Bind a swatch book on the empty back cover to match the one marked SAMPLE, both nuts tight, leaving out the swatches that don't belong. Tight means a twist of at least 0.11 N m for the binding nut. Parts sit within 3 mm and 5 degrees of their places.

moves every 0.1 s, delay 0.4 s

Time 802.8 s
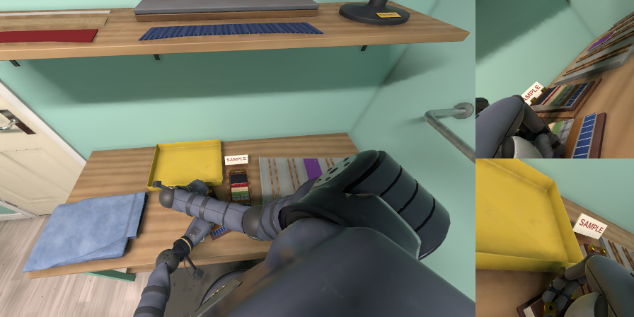C552 R452685343508600502550494586010t514535623i525560625m506560624r490543556l478542551e511626292 L469691310529586543451551430000t521456580i517450625m506456574r490460566l478462560e439630203 E458552

hold
R501501501t503516494i497492497m500491496 Li498491502
Rt501506498i499497499m500497499
Rt500499500i500501500m500501500
Rt500498500i501502500m500502500 Li499492501
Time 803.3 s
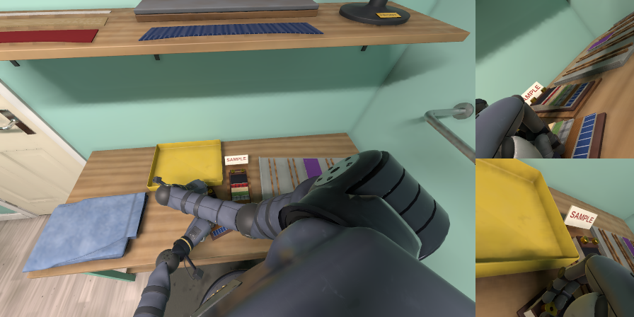C552 R452685343508600501562494578010t518535623i525559624m506561624r490543556l478542551e506624293 L469691310529586543451551430000t521456580i517450625m506456574r490460566l478462560e439630203 E458552

Rt500497500i500503500m500503500
Rt500496500i500503500m500504500
Rt499493500i499506500m500505500r500498503l501498502
Rt498495500r500499503l501497503 Li498491502
Rr500498507l500498505
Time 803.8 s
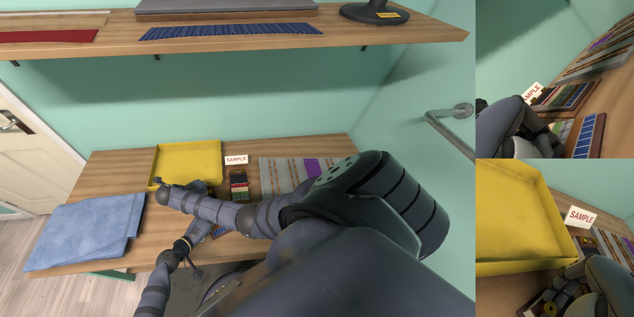C552 R452685343508600501562494578015t517533624i525562625m506563625r490543556l478542551e506624293 L469691310529586543451551430000t521456580i517450625m506456574r490460566l478462560e439630203 E458552

Rt499499501i500501501r500500504
Rr500500503l500500502
Rr500500502l501500502 Li499492501
Rm501500501
Rr500500502
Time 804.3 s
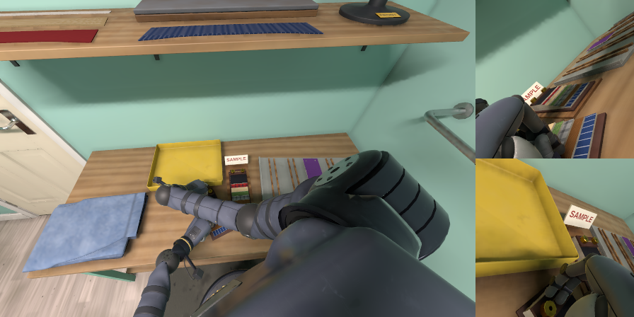C552 R452685343508600501562494578027t516526624i524568625m506568625r490541561l478539555e506624293 L469691310529586543451551430000t521456580i517450625m506456574r490460566l478462560e439630203 E458552

Rr500500502l500500502
hold
Rr500499501
Li498491502
R500501501
hold
Li499492501
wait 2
R500496502499492500500e511503505
R500491502499485500500
R504491503500481500500 Li498491502
R508495504500481500500
